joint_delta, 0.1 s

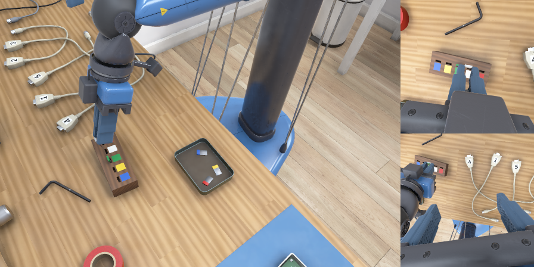R joints -32 29 83 6 -105 -172, 528 97 276, 5 16 -99, 46 -88 -12, 94. L joints 2 4 81 -11 -66 4, 532 267 82, 33 18 -92, 7 -98 -17, 11. Torso joints 845. Camera 552 660 561, -31 -53 -79, -89 45 5

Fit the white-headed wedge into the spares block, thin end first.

L497504494497500482489
